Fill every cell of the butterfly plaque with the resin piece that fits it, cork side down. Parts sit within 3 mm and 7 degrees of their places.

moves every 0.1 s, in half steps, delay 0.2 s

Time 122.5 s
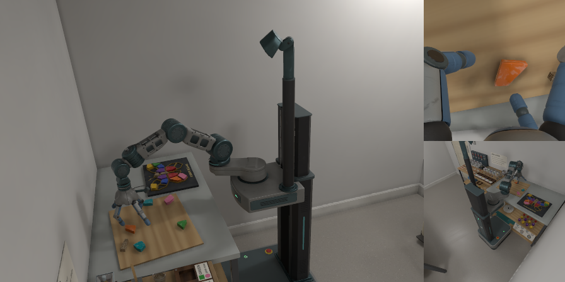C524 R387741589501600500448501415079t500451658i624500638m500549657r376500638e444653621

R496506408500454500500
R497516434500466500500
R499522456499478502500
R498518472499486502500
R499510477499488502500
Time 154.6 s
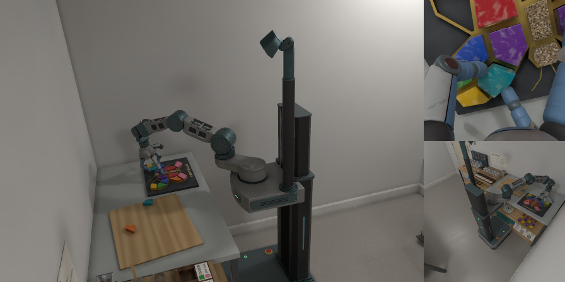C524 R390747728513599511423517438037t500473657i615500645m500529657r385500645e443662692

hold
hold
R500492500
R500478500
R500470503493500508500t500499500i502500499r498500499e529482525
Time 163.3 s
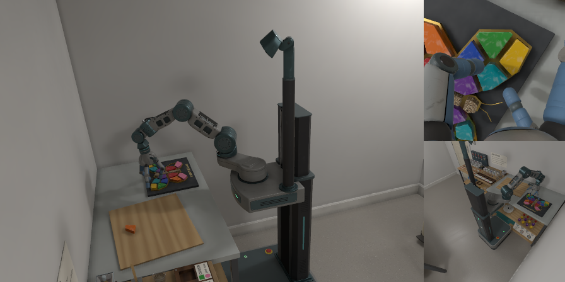C524 R399741684516599499402516507047t500467658i620500641m500533658r379500641e452643678

R485500372500450506500r498500498e496504432
R483500368498450506500
R480500368498450506500r499500499
R480500368498448506500
R482500367495448506500
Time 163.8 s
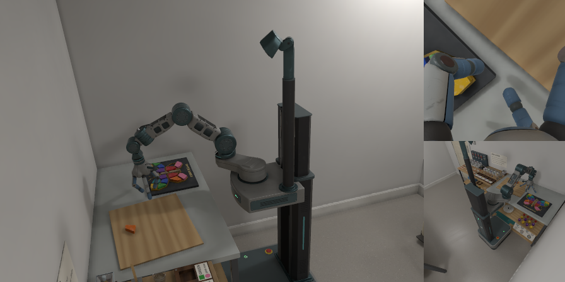C524 R394741649509599504409511460047t500467658i624500638m500533658r376500638e451644660

R482498369495448506500
R482500369495448506500
R480502368496450505500
R482500372495450503500
R483502386495456503500
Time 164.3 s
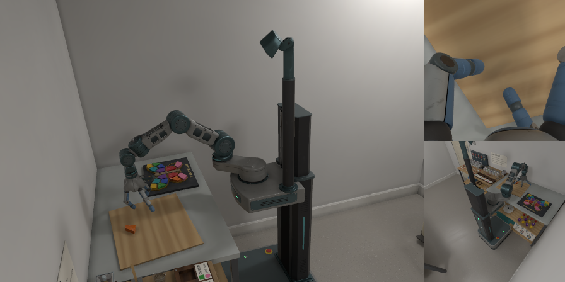C524 R390741613503600504438505422047t500467658i624500638m500533658r376500638e448648640

R486506405495462503500
R490514433496474505500e492528464
R495522458497484503500
R497518476499490502500
R497510482497494500500
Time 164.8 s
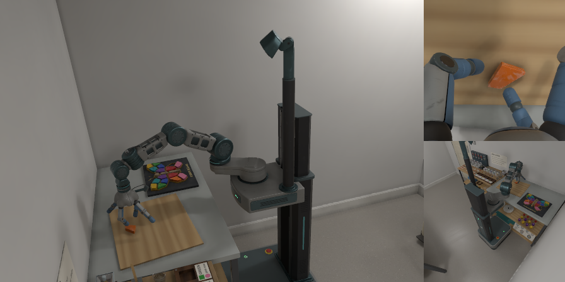C524 R387743592500600501463501407047t500467658i624500638m500533658r376500638e445656627

R498504490
R500500500500500500500
R500500503
R500500500
R500502500t500505500m500494500
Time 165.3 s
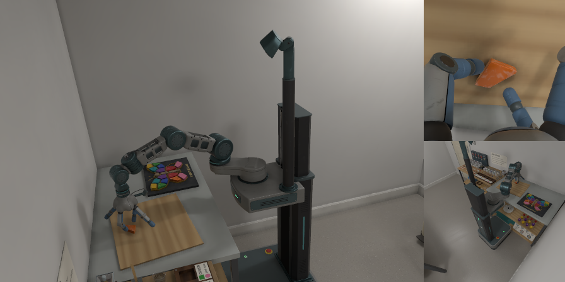C524 R386745589500600500467500406047t500467658i624500638m500533658r376500638e444657625

R499512502
R499522502t500505500m500494500
R499522502t500505500m500494500
R499516502t500505500m500494500
Rt500505500m500494500
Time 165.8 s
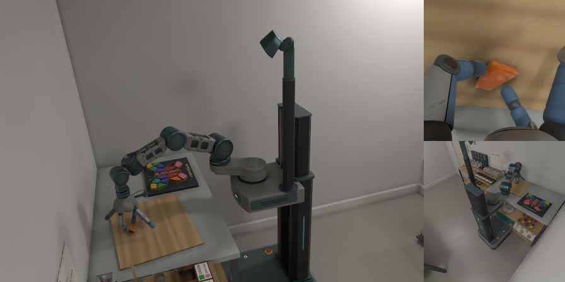C524 R386748589500600500467501406035t500473658i624500638m500527658r376500638e443659625

Rt500502499m500496498r501500501
Ri498500502m500495497r503500503
R500500500i496500503r504500504
R500486500t500502499i496500504m500496498
R502470504500502500500i496500503r503500502
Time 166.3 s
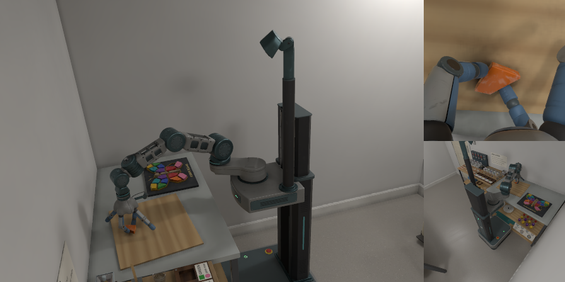C524 R386750589500600500467500406031t500475658i622500640m500524658r378500640e443659625

R507462525500510500500i495500504
R510462552500516500500r502500502
R513468579503524500500i496500503r505500504
R517476595504530498500
R524488609504534495500r502500501
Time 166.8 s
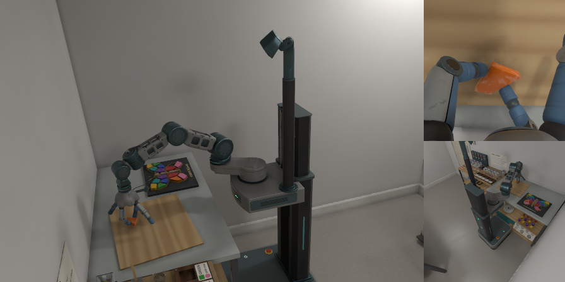C524 R388741599500600501456501410031t500474658i616500645m500524658r382500644e446651632

R525496620504536495500r501500501e522474575
R523500625504538495500
R523500625504538495500
R525500623504538495500r498500499
R525498623504538495500r497500497
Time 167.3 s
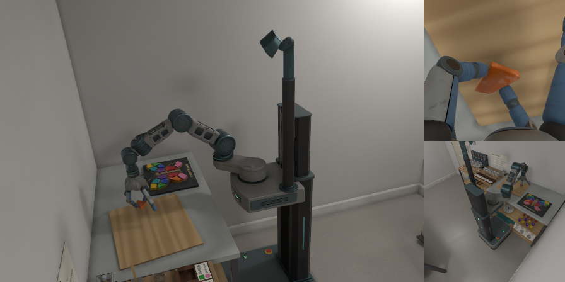C524 R394740630504600504429505429031t500474658i615500646m500524658r385500646e452643651

R526498624504538495500
R525500623502538494500
R523500625502538494500
R523500625501538496500
R525500623501538496500e516502567
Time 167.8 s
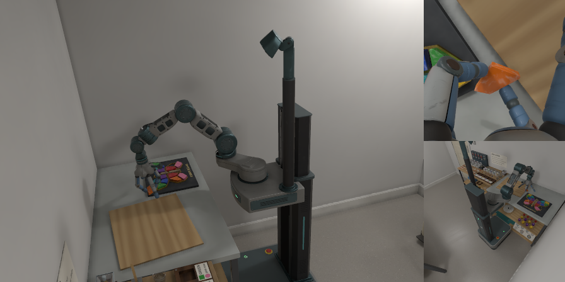C524 R400740663509600504410510458031t500474658i615500646m500524658r382500644e457639668

R525500623502538494500e514508566
R523500625502538494500
R523498625501538496500
R525500623501538496500
R525500623501538496500
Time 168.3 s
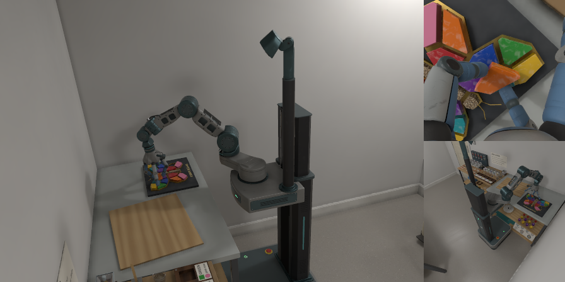C524 R406740696514599501401514492031t500474658i615500646m500524658r382500644e460641686

R523500625501538496500
R525500623501538496500
R523500611501534496500
R518502591500528497500
R511510563500520497500
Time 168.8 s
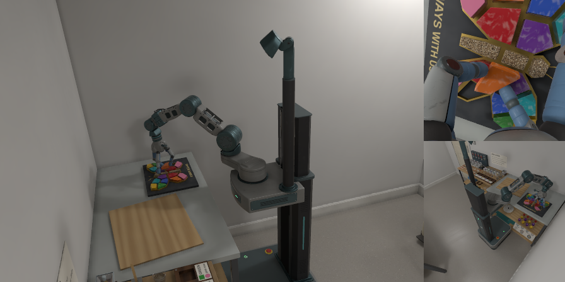C524 R413740728518598495405518526031t500474658i615500646m500524658r382500644e461647702

R507516541501512498500
R504516525501508498500
R504510520500506500500
R502504513500504500500
hold
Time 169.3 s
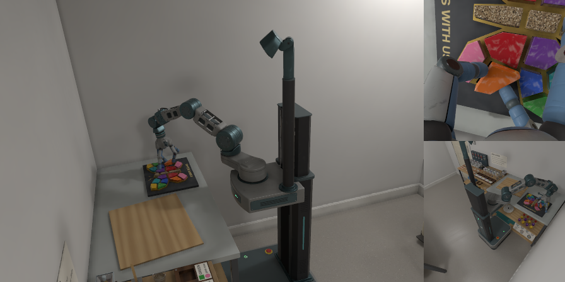C524 R415743739519598492409520537031t500474658i615500646m500524658r382500644e460652709

hold
hold
R502506501
R503512503
R503514503
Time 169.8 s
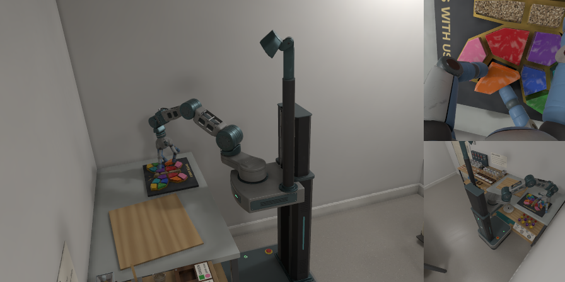C524 R415743740518598493410520538031t500474658i615500646m500524658r382500644e460653709

R502512501
R500510500
R500510500
hold
hold
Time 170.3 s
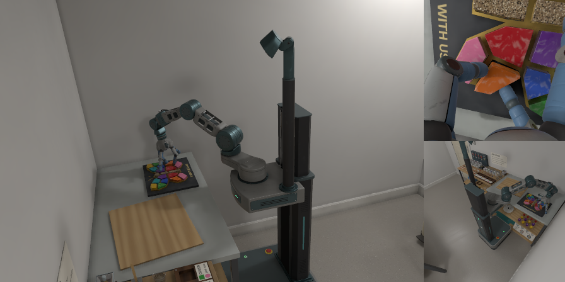C524 R415747741519598492410520538031t500474658i615500646m500524658r382500644e459654710

R498500499
hold
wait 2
R500500500t500502499m500499499
Rt500500501m500500501
Rt500498500m500502500
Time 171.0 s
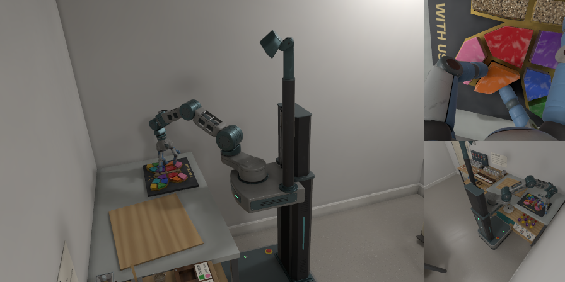C524 R415747740519598493410520538031t500474658i615500646m500524657r382500644e459654710

Rt500496500m500503500
hold
hold
hold
hold
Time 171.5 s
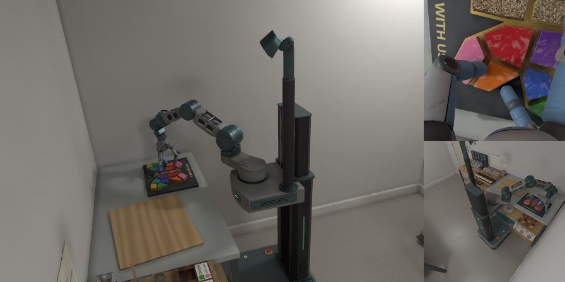C524 R415747741518598493410520538037t500472657i615500646m500528658r382500644e459654710

R501492498
R501478498t500497501
R515444489502500507500t500499500i502500498m500501500r499500499e538454493
R538402472507500517500t500501500i506500496r496500497e588402473
R557382460509500524500i507500494r495500496e618380457
R558394455509500524500i506500495e617398452
R542428465507500517500i504500496r497500497e593434462
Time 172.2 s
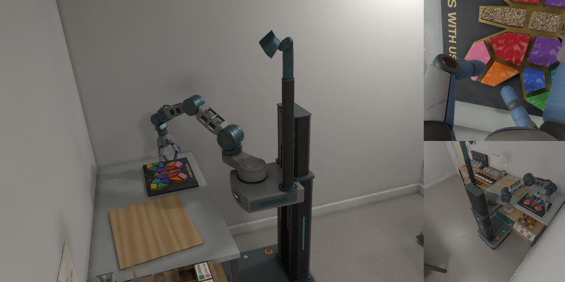C524 R420732737511599496408511538039t500471658i618500643m500528658r380500642e474637705

R523464483503500508500
hold
Ri501500499r499500499
hold
hold
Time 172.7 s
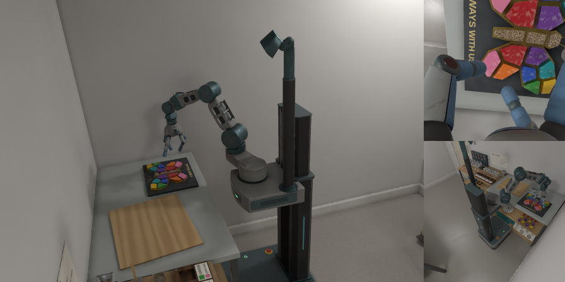C524 R427720731500600500408500539038t500471658i623500638m500528658r377500639e487628700

R490500484t500506500m500494500
R478502467
R464510447t500506500m500494500
R455520433t500506500m500494500
R447538421t500506500m500494500
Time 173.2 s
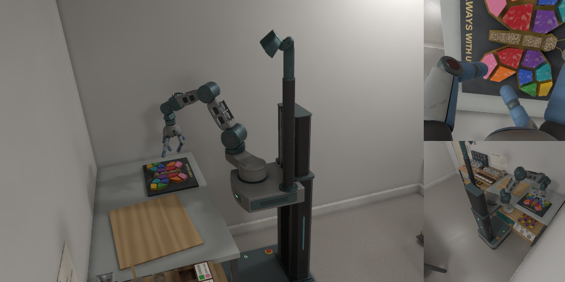C524 R423720725500600500408500539027t500477658i624500638m500523658r376500638e484629697

R442554414t500506500m500494500
R441558410t500506500m500494500
R441552410t500506500m500494500
R447544421t500506500m500494500
R456540435t500506500m500494500
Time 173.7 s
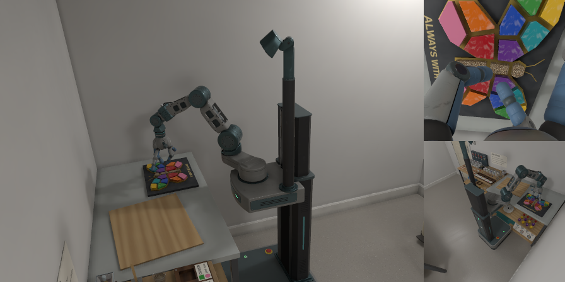C524 R410732705501600500408501539011t500485658i624500638m500515658r376500638e469633688

R469534454t500506499m500494499
R480528472t500502499m500497499
R489518485t500503498i497500503m500495497r502500501
R495508493i496500504m500495498r503500503
R498504496t500503499i494500505r505500504
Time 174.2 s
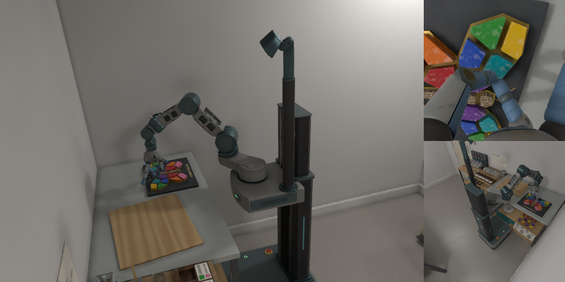C524 R401741692501600500408500539000t500492658i624500638m500509658r376500638e461637683

Ri495500504r506500505
Rt500503499
Ri496500503m500496498r504500503
Rr503500502
R500504500
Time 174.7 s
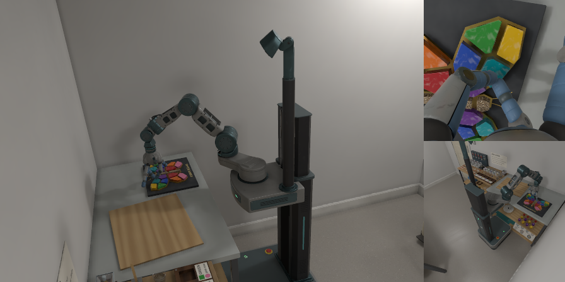C524 R400742691500600500408500539000t500493658i616500645m500508658r384500645e460638683

R500508500r501500501
R500512500
R500512500
R500512500
R500512500
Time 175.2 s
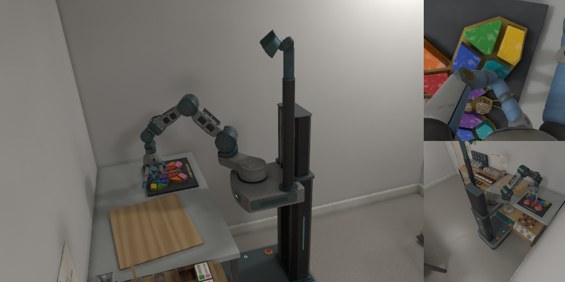C524 R400744691500600500408500539000t500493658i615500646m500508658r385500646e459638683

R500512500
R500500500
hold
hold
hold
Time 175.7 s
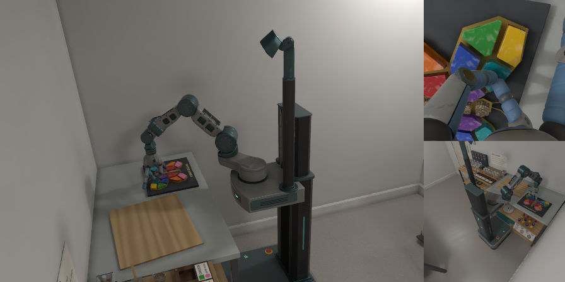C524 R400745691500600500408500539000t500493658i615500646m500508658r385500646e459639683

hold
hold
R503488500
R503478500t500495500i502500499m500504499r498500499
R503472500t500482501i506500495m500520501r494500495
R500476500t500472501i509500493m500530501r491500493
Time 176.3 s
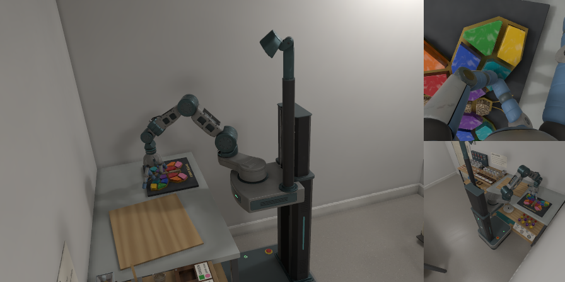C524 R401743691500600500408500539000t500492658i615500646m500509657r385500646e460638683

R500486500t500474500m500527500
Rt500482499m500518499
Ri502500498r498500498
hold
R504492498
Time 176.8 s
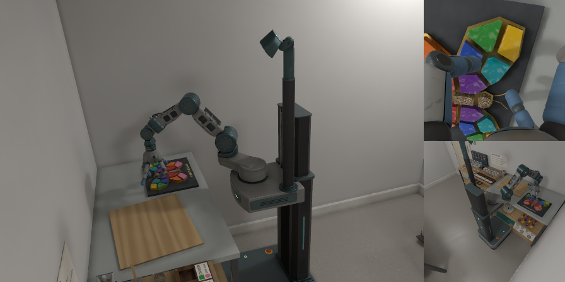C524 R401740691500600500408500539063t500459658i623500639m500541658r377500639e461636683

R531456490
R560418481
R570404479
R560416481
R533452489
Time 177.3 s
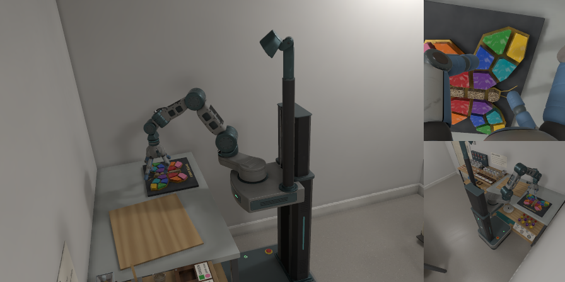C524 R411726688499600500408499539065t500458658i624500638m500542657r376500638e475628681

R514482496
hold
hold
hold
hold
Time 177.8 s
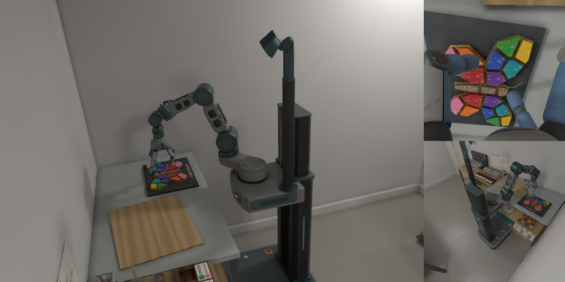C524 R415720687500600500408500539065t500458658i624500638m500542657r376500638e481625680

hold
hold
hold
hold
hold
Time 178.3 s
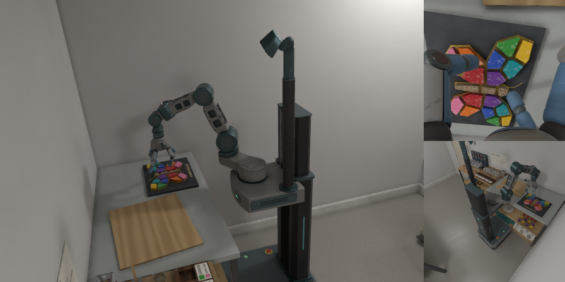C524 R415720687500600500408500539065t500458658i624500638m500542657r376500638e481625680

hold
hold
hold
hold
hold
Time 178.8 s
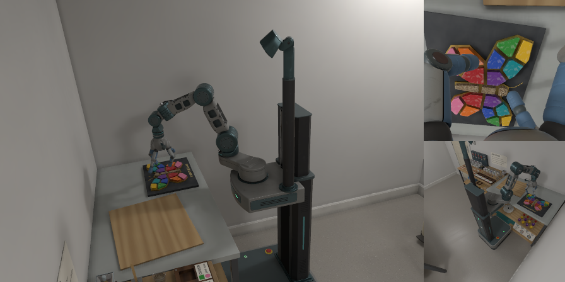C524 R415720687500600500408500539065t500458658i624500638m500542657r376500638e481625680

done
